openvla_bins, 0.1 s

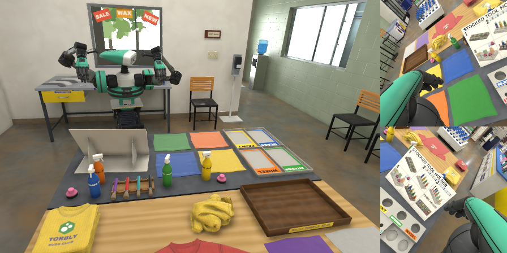R -693 -321 1487, -4 91 41, 36 40 -84, 96, tips 15 -12 123, 21 106 124, 4 106 125, -13 107 122, -28 104 102. L -238 -348 1637, -4 91 41, -36 -39 85, 96, tips 15 12 123, 21 -106 124, 4 -106 125, -13 -107 122, -28 -104 102. Base. Camera 806, 4 -91 -41

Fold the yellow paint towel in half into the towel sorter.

128 128 128 128 128 128 255 128 128 128 128 128 128 128 128 128 128 128 128 128 128 128 128 128 128 128 128 128 255 128 128 128 128 128 128 128 128 128 128 128 128 128 128 128 134 151 127
